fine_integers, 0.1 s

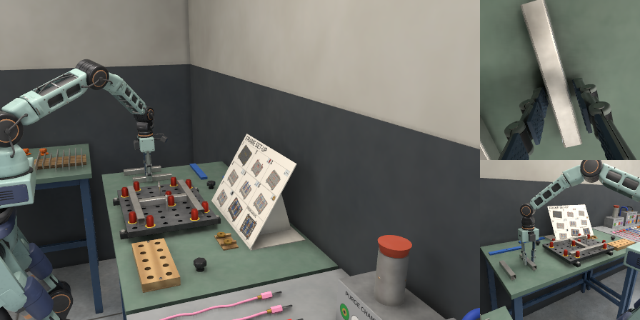R 539 354 828, 0 0 -100, -5 -100 0, 36. Base. Camera 215 -1489 1454, 37 88 -29, 92 -39 -1
53937,35373,82794,31405,-752,42,3645,0,0,0

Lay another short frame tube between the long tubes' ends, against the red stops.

53907,35400,82779,31408,-751,52,0,0,0,0
